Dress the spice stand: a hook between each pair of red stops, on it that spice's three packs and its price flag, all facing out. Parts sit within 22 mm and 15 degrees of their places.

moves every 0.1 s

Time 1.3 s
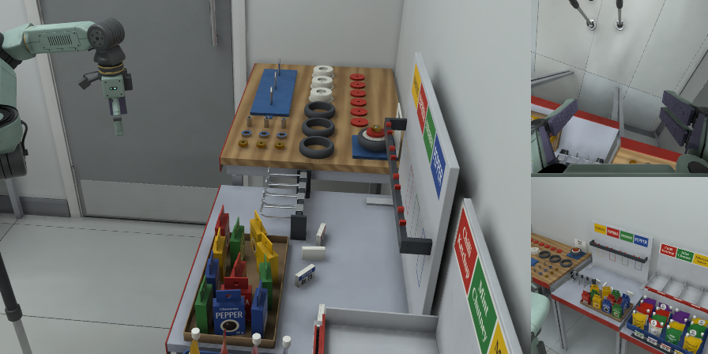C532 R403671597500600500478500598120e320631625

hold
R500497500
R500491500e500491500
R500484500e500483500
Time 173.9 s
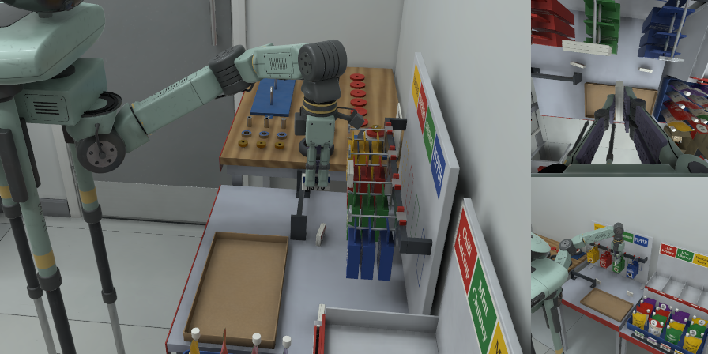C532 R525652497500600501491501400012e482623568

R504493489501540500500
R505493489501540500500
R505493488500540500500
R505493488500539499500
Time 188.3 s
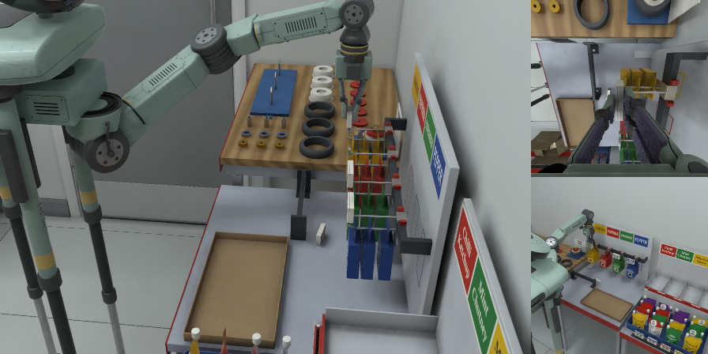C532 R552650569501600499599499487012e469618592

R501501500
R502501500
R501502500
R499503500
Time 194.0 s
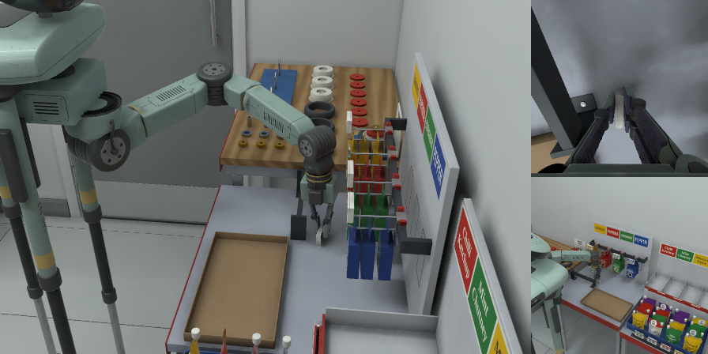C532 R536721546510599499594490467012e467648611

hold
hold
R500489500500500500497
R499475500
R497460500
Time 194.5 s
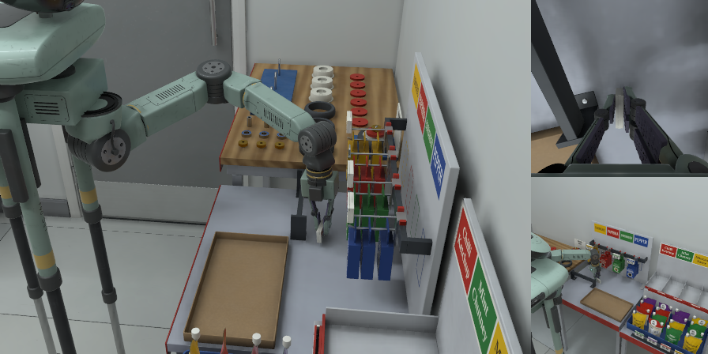C532 R536716546510599499594490467012e467646611

R493453501e493481502
R484453502e487481507
R476455503500502500500e482478510
R474461503500511501500
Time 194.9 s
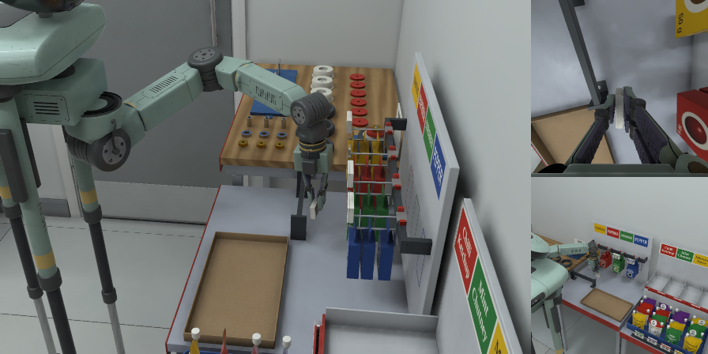C532 R530698547511599498593490466012e462638613

R478465502500522502500
R489471500501531502500
R498473498501538502500
R504476497501540502500
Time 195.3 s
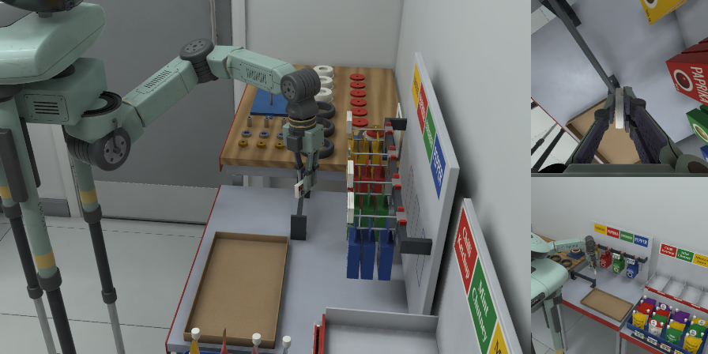C532 R525684547508600496573492432012e459634615

R506477497501541501500
R507478497502541501500
R508478498502540501500
R508478497502540500500
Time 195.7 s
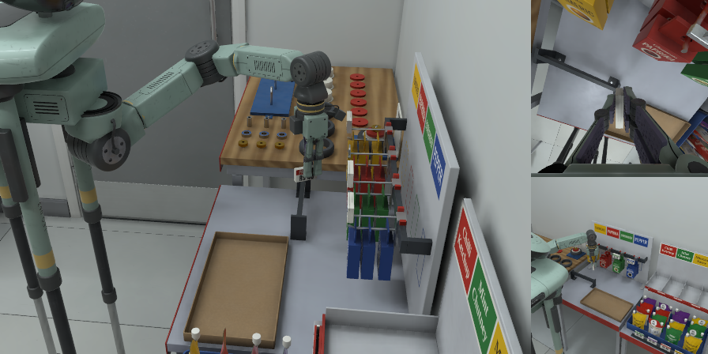C532 R528675546503600495524494403012e463634611

R508477498502541500500
R508477497502541500500
R508478497502540500500
R508478497502541499500e505488487
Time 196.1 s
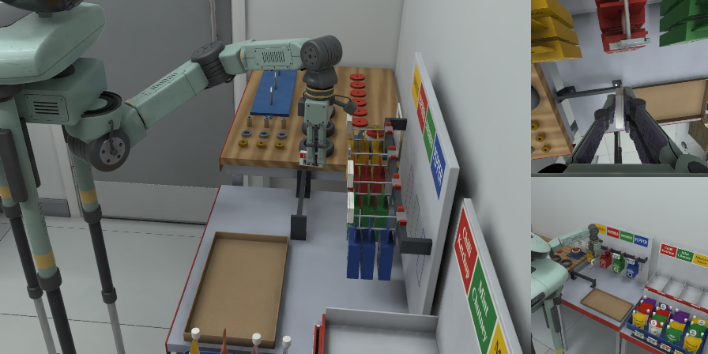C532 R531665545500600496467497406012e467632605

R507478498501540499500e504485487
R507477498501541499500
R508477498501541498500
R508478497501541498500
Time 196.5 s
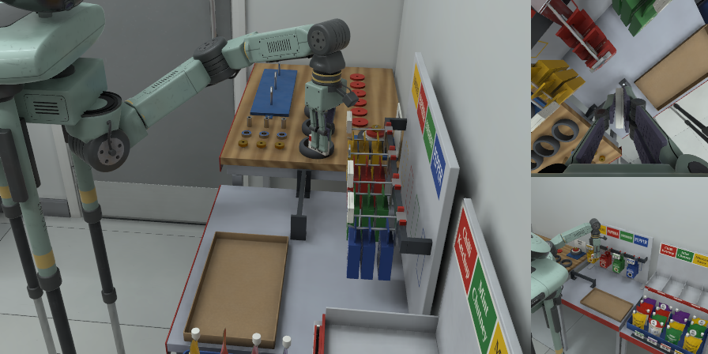C532 R534656544500600498420499440012e470628599

R508478497501540498500
R510478497501540498500
R514479497501539498500
R519483496500532498500
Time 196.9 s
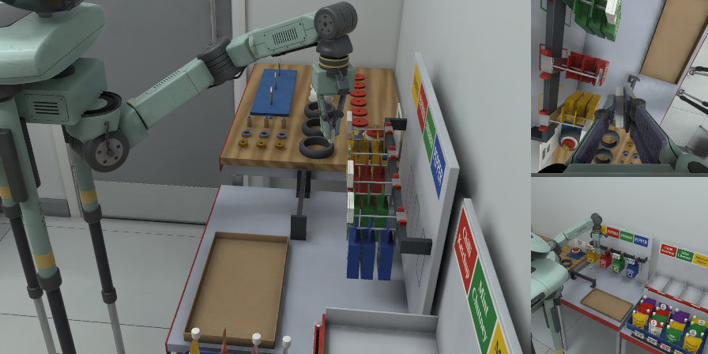C532 R537648543501600498401501485012e473626593

R523489495500523499500
R522498492500512499500
R519504488
R511505490
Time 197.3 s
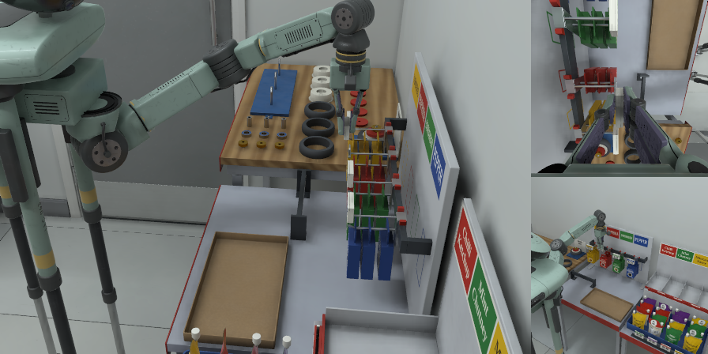C532 R547645539502600497401502513012e477625584

R504503494
R500501498
hold
R500501499
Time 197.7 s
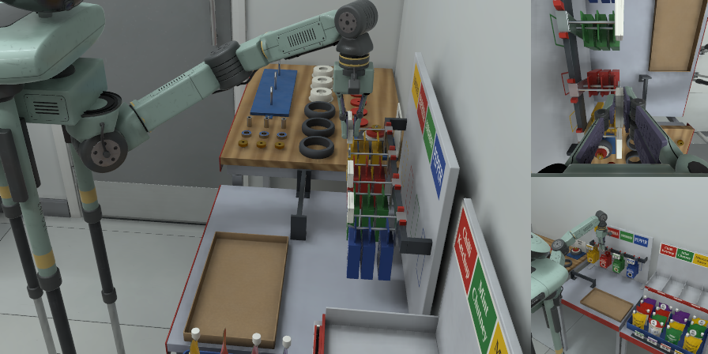C532 R548645538503600498401503513012e478625582

hold
hold
hold
R500506495
R500511491501500500500
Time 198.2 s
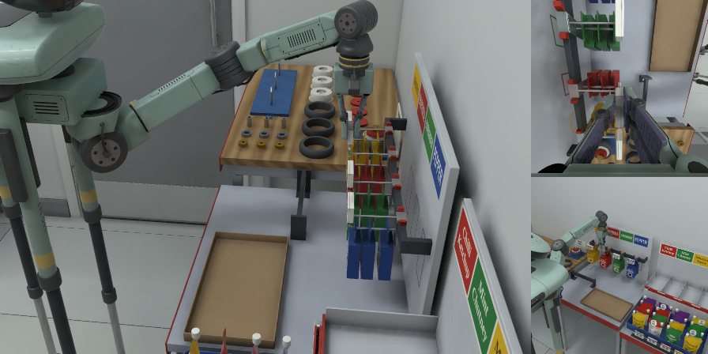C532 R548646537503600497401503513012e478625582

R501510492
R501505496
R499502499
R498502499
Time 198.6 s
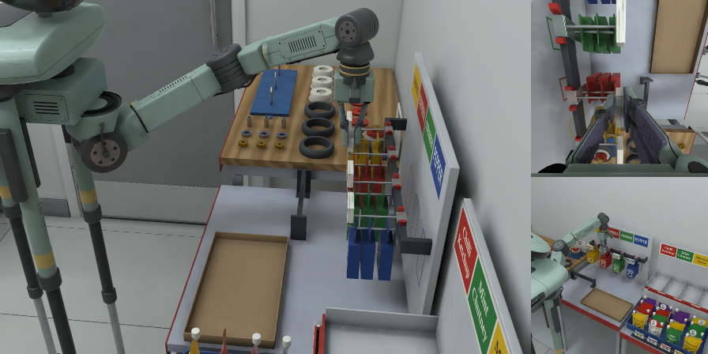C532 R548649535503600498401503513012e479626582

R497502500
R497502500
R499501501
R501501500
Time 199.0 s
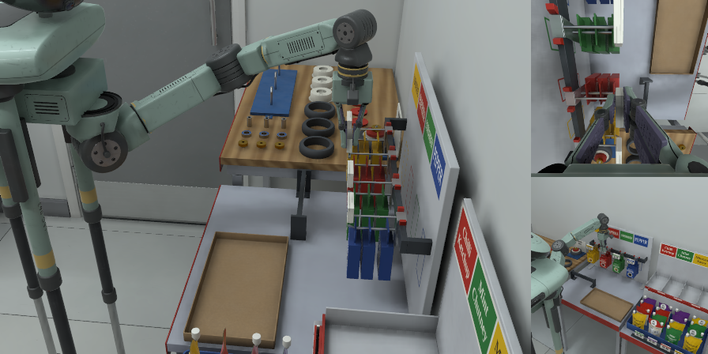C532 R547650535503600498401503513012e479627583

R502502500
R502501500
R501502500
R500503500
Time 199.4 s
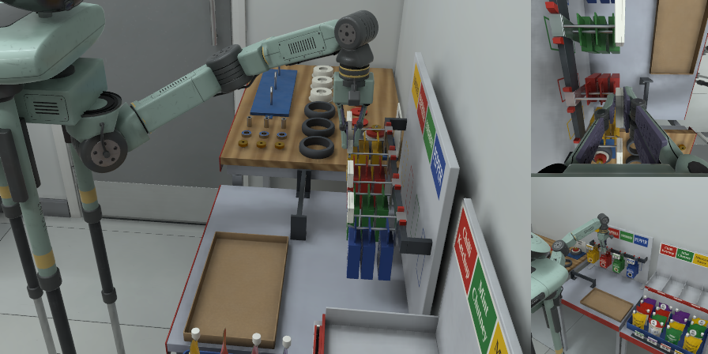C532 R548650535503600498401503513012e479627582

R499505500
R499506500
R500507500
R501506500
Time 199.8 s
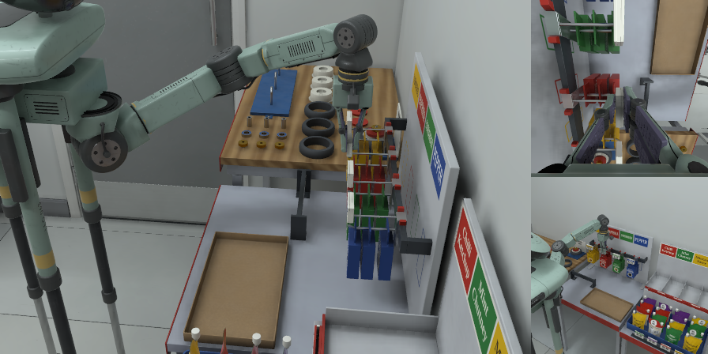C532 R548653534503600498401503513012e479628584

R500504500
hold
hold
hold
R500501500500500500518
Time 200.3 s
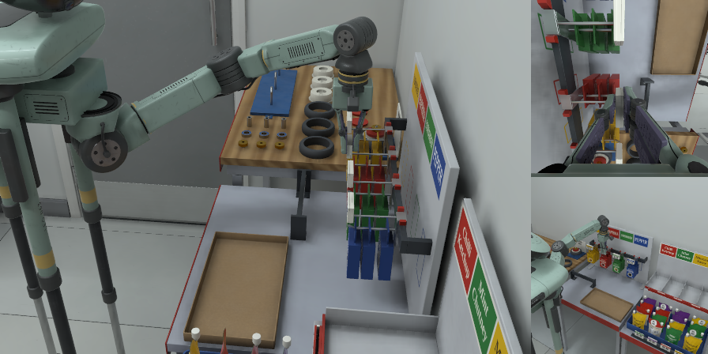C532 R547653534503600499401503513012e479629584

hold
hold
hold
hold
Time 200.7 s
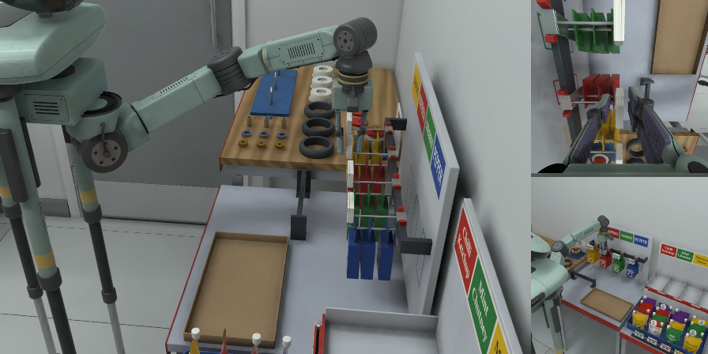C532 R548654534503600499401503513030e479629584

hold
hold
hold
R500489500
R499478501
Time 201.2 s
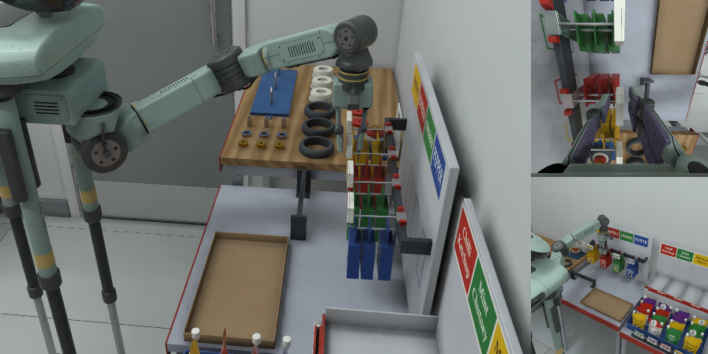C532 R548651535503600499401503513030e479628584

R491471501
R480474502
R465485504
R454495507e476492536
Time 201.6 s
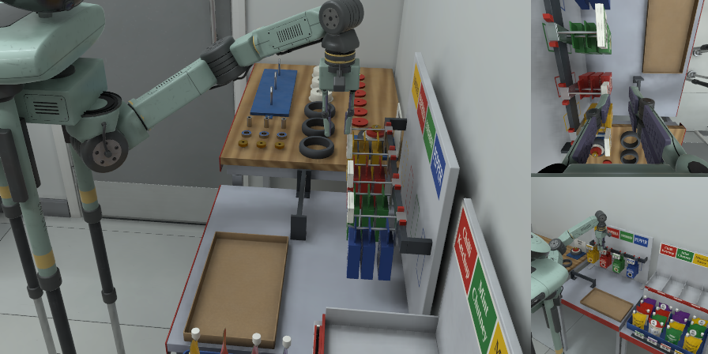C532 R537643536503600499401503513030e475623586

R447501508e470492541
R445503507
R444505506
R447505506499500502540
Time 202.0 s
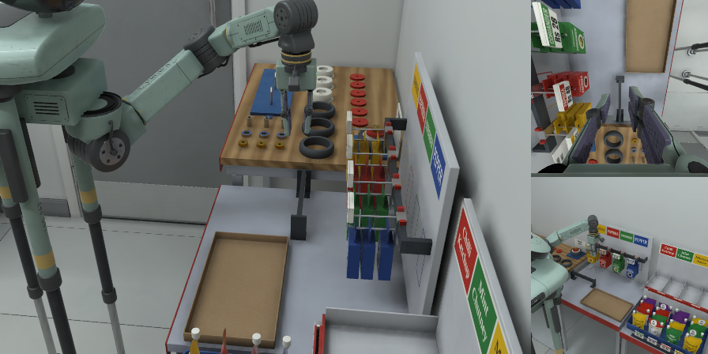C532 R515644539504600499401504513030e464621602

R455504506499500502540
R464503505500500502540
R478502503500500501540
R491501501500500501540
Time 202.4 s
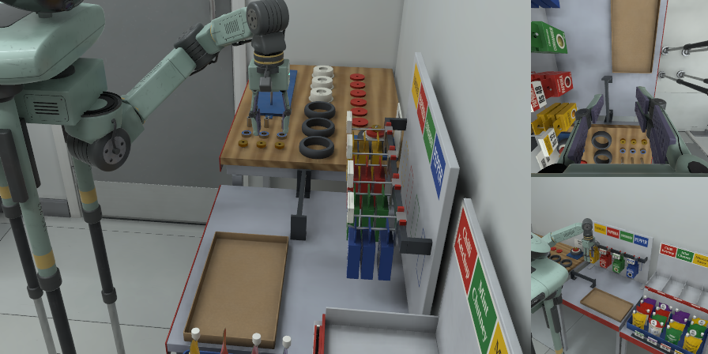C532 R503645541504600498401504513056e457622610

R497501500500500501540
R499500500500500501540
R500500500500500501540
R500500500500500500540
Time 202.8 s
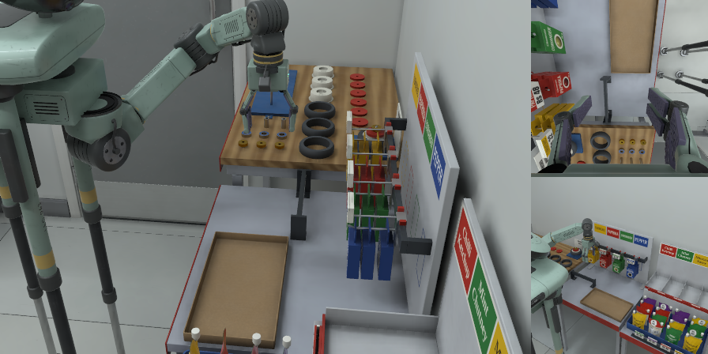C532 R502645541502600498401502513092e457622610

R500500500500500500533
R500500500
hold
hold
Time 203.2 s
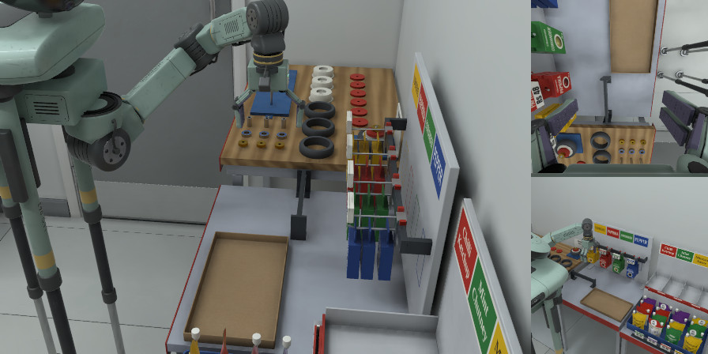C532 R502645541502600498401503513120e457622610

hold
hold
hold
hold
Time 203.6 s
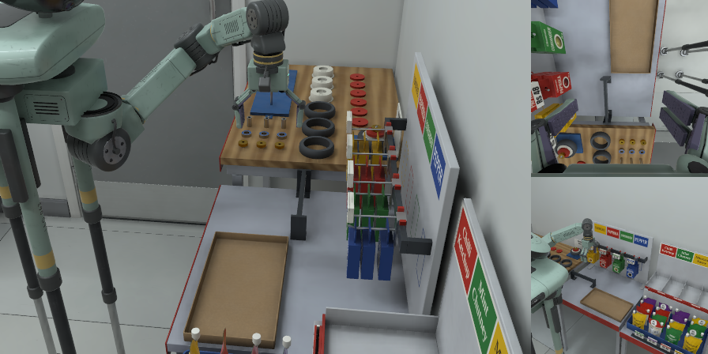C532 R502645541502600498401503513120e457622610

hold
hold
hold
hold
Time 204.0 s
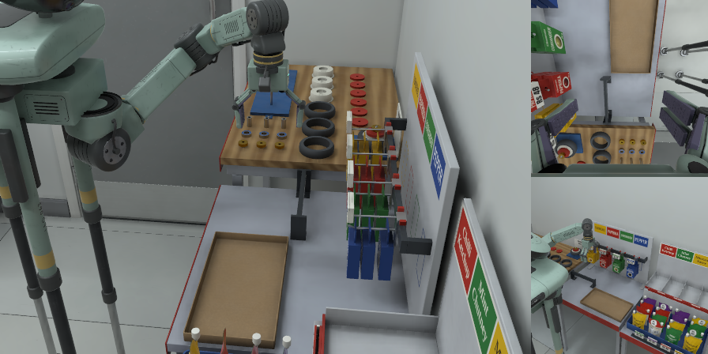C532 R502645541502600498401503513120e457622610

done
